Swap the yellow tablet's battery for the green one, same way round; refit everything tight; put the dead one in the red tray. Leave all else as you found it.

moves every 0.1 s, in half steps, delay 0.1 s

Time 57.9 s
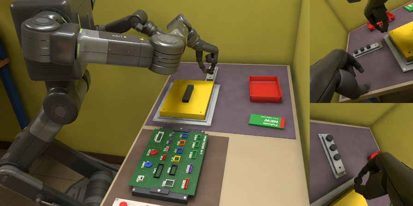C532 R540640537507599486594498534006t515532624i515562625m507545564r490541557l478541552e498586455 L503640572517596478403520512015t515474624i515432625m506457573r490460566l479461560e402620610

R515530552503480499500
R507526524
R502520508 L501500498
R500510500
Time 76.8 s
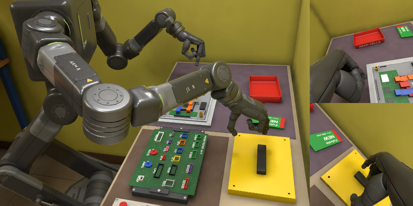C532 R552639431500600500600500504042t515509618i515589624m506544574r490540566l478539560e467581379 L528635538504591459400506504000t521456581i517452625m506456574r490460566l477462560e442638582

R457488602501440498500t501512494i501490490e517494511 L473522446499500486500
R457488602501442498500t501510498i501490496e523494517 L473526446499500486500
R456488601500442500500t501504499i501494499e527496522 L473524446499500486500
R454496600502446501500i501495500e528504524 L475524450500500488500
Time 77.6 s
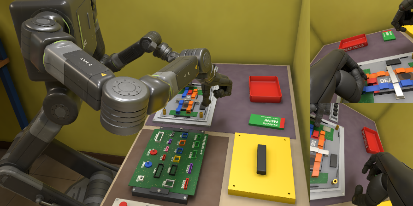C532 R533638471501600501568499573017t517523606i517568608m506544574r490540566l478539560e476582387 L519645517520589459403524504000t521456581i517452625m506456574r490460566l477462560e424643572

R441526591504458497500t500501500i500499500m501500500r500500501l501500500 L496518495
R442524589504460497500t500504499i500496499m500500499r500500499l500500499 L500514500
R447526583503462499500t500501501i499502501m500500501r500500501l500500501 L500512500
R460532565503470499500 L499514502
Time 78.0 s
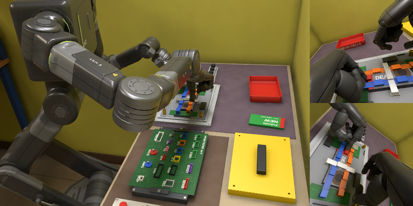C532 R521643490502600503544496590014t517525606i517566607m507544574r490540566l479539559e481587395 L518648515522588458403526504000t521456581i517452625m506456574r490460566l477462560e421643573

R474540543503480499500t500499500 L499518502
R489540519i500501500 L499522502
R497534505 L500524500
R503524499500500500500 L498526499
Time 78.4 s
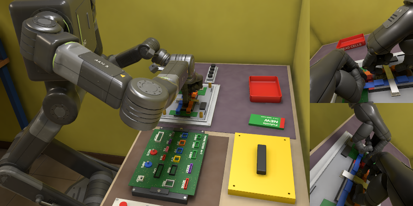C532 R515651500502600505529495596015t517526606i517568608m506544575r490540566l479539560e484592401 L518648515523588458404527504000t521456580i518453624m506456574r490460566l477462560e420643573

R503516499
hold
L500526500i499498500
Rt500500501
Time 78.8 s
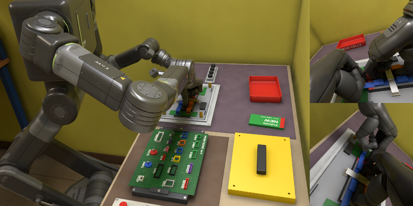C532 R515654500502600505529495596015t517526606i517568608m506544575r490540566l479539560e483594402 L518648515524587458404528503000t521456580i517453624m506456574r490460566l477462560e420643573

hold
Li499497501
Rt501505501i501495500
hold
Ri501495500 Li499496501
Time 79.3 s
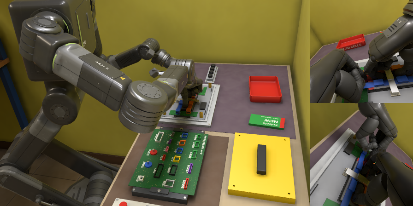C532 R515654500502600505529495596014t517526606i517567608m506544575r490540566l479539560e483594402 L518648515524587458404528504000t521456580i517453624m506456574r490460566l477462560e420643573

Rt500502500i500495500
Ri500495500
R502502501t500502500i500495500
Rt500503500i500499499
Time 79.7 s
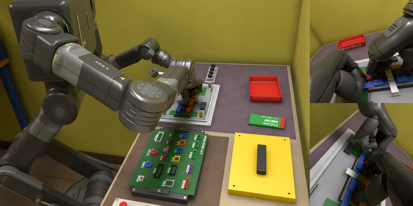C532 R515654500502600505529495596006t517531606i518560608m506544575r490540566l479539560e483594402 L518648515524587458404528504000t521456580i517453624m506456574r490460566l477462560e420643573

Rt500504500 Li499495501
hold
Rt501502499i501495498m500500499r500500499l500500499
Rt501506497i502491496m500500497r500500497l500500497
Rt501509495i502488494l501500497
Ri502490495m500500497r500500497
R503496499t501509496i502489495m500500497r500500497l501501497 Li499494502
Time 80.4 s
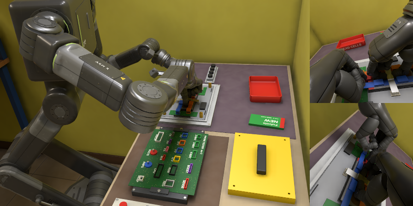C532 R515654500502600505529495596001t518534605i518558607m506544572r490540564l479539558e483594402 L518648515523587457404528504000t521456580i517453624m506456574r490460566l477462560e420643573

R503492499m500500497r500500497
R503488499m500500497r500500497l500500498
R503482499m500500497r500500497l500500498 Li499495501
R503476499
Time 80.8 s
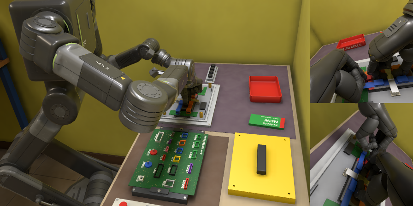C532 R515654500502600505529495596001t518534606i518558609m506544569r490540560l479540555e483594402 L518648515524587457404528504000t521456580i517453624m506456574r490460566l477462560e420643573

R503480499m500500497r500501497l500501498e506482497 Li499496500
R502482501 Li499496501
R511478501m500500497l500501498 Li498496501
R522472501m500501498r499501499 Li499497501
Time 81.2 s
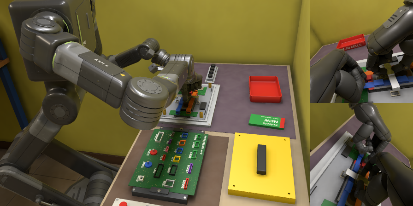C532 R515649500502600505529495596001t517534606i518557608m507544565r490541557l479541552e484591401 L518648515524587458404528503000t521456580i517451624m506456574r490460566l477462560e420643573

R545474502
R570484502 Li499498501
R589494504r500502499l500501500
R599498502
